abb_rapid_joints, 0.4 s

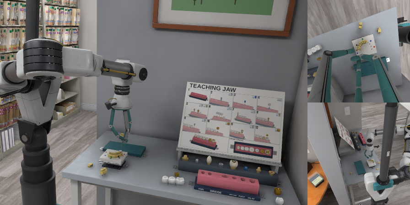R joints 120 30 -110 107 -75 80 115, 464 -46 103, 2 -6 -100, -73 68 -6, 31, tips 0 -22 199, -21 -12 184, -18 10 200. Torso joints 272. Camera 881 -980 579, -28 92 -28, 95 31 6
MoveAbsJ [119.5,30.0,-110.2,107.0,-75.2,79.8,114.8], vmax, fine, tool0;
g_MoveTo 31.2;
Set_thumb [0.0,-21.8,199.3];
Set_index [-20.5,-11.7,183.8];
Set_middle [-17.8,10.3,199.5];
Set_torso [271.5];

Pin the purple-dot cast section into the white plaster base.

MoveAbsJ [116.0,48.3,-105.4,118.9,-76.8,71.1,92.0], vmax, fine, tool0;
g_MoveTo 36.6;
Set_thumb [0.0,-22.6,200.2];
Set_index [-28.2,-15.8,170.7];
Set_middle [-17.5,10.3,199.4];
